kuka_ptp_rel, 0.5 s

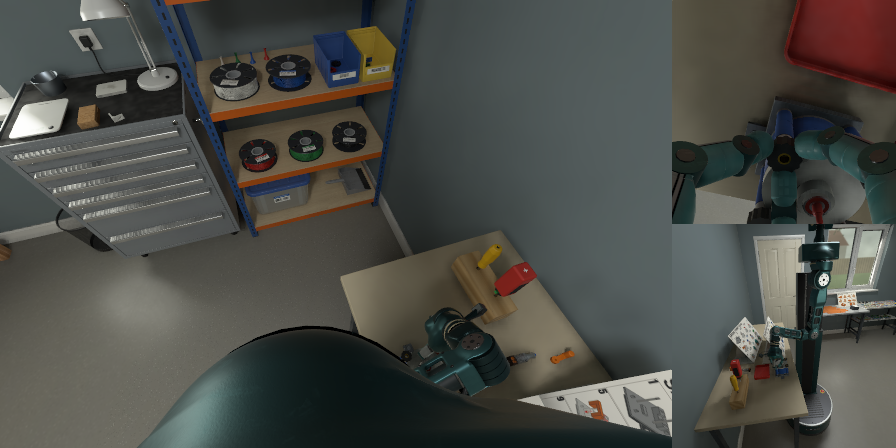R joints 78 -2 112 36 -92 120, 207 -288 94, 0 1 -100, -98 18 0, 19, tips 0 -17 152, 15 9 151, -16 9 152. Torso joints 828. Base. Camera 100 -17 861, 55 -13 -82, -23 -97 0

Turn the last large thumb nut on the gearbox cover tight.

PTP_REL {A1 -1.55, A2 -2.31, A3 2.67, A4 -4.93, A5 6.92, A6 10.94}
GRIP(4.7)
SET_thumb({thumb_x 0.0, thumb_y -3.8, thumb_z 2.9})
SET_index({index_x 4.0, index_y 3.0, index_z 5.0})
SET_middle({middle_x -5.0, middle_y 2.0, middle_z 5.0})
